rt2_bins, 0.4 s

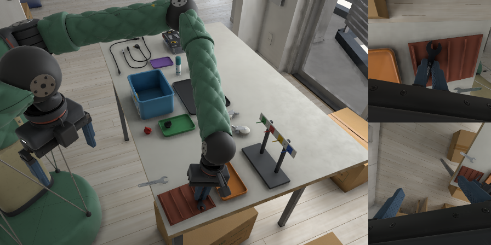R 640 -41 314, 0 0 -100, 0 100 0, 110. L 827 201 19, -11 -17 -98, -74 -64 20, 11. Camera 1038 -206 767, -40 60 -69, 83 56 0

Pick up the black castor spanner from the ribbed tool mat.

0 138 135 121 143 127 114 93 128 129 143 125 129 134 255
